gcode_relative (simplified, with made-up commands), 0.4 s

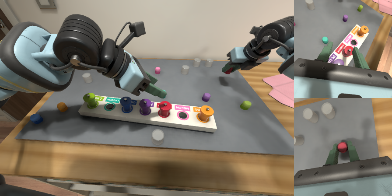R 738 -260 70, 49 10 -87, 17 -98 -2, 26. L 487 33 138, 34 -65 -67, -87 -49 3, 55. Base. Head 10 46. Camera 218 14 369, 68 12 -72, 17 -98 0

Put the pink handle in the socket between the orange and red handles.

T1 G91 G1 X-64.1 Y53.1 Z19.1 A-0.1 B-0.2 C11.1 S0.0
T2 G91 G1 X53.8 Y73.4 Z16.3 A4.2 B4.1 C10.9 S55.0
